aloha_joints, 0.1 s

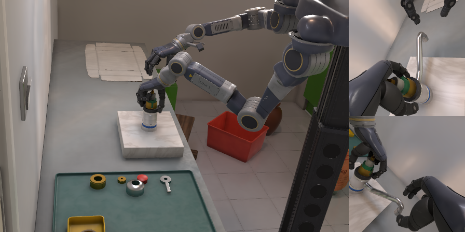R joints 69 74 -103 95 92 -24 -23, 548 -210 208, 27 21 -94, 74 58 34, 46, tips 15 16 124, 24 77 126, 6 78 126, -10 40 67, -22 40 59. L joints -49 34 34 82 -10 -75 -14, 533 -37 146, -1 0 -100, -88 47 1, 60, tips 14 -9 124, 24 -84 125, 6 -84 125, -10 -40 63, -21 -39 58. Torso joints 694. Base. Camera 375 1434 884, 4 -89 -46, -99 -11 11
[-0.859, 0.585, 0.591, 1.433, -0.171, -1.301, -0.251, 0.62, 0.014, -0.009, 0.124, 0.024, -0.084, 0.125, 0.006, -0.084, 0.125, -0.010, -0.040, 0.063, -0.021, -0.039, 0.058, 1.209, 1.293, -1.793, 1.651, 1.604, -0.410, -0.395, 0.48, 0.015, 0.016, 0.124, 0.024, 0.077, 0.126, 0.006, 0.078, 0.126, -0.010, 0.040, 0.067, -0.022, 0.040, 0.059, 0.694, 0.000, 0.000, 0.000]

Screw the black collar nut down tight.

[-0.987, 0.610, 0.594, 1.394, -0.564, -1.296, 0.350, 0.62, 0.014, -0.009, 0.124, 0.024, -0.085, 0.125, 0.006, -0.084, 0.125, -0.010, -0.040, 0.065, -0.021, -0.039, 0.059, 1.208, 1.291, -1.793, 1.649, 1.605, -0.410, -0.397, 0.48, 0.015, 0.016, 0.124, 0.024, 0.077, 0.126, 0.006, 0.078, 0.126, -0.010, 0.041, 0.066, -0.021, 0.040, 0.059, 0.694, 0.000, 0.000, 0.000]
